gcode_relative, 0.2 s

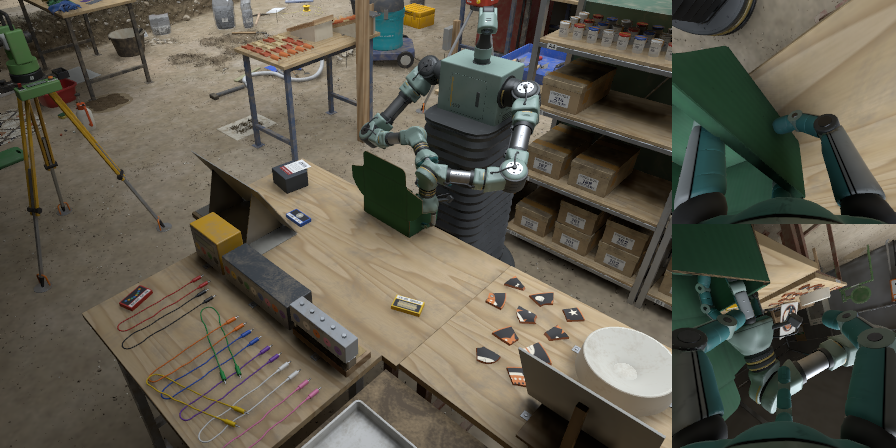R 410 99 932, 47 80 -37, -43 58 69, 96, tips 0 -56 147, 48 28 146, -48 28 146. L 516 132 803, 1 -2 -100, 7 100 -2, 37, tips 0 -5 131, 27 -25 147, -29 -25 147. Base. Camera 1853 1063 2030, -55 -58 -60, -70 71 -4

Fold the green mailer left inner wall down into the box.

T1 G91 G1 X-0.6 Y3.7 Z0.1 A0.2 B-0.9 C0.1 S96.2
T2 G91 G1 X-0.9 Y-0.3 Z-0.8 A0.0 B0.0 C0.0 S34.1
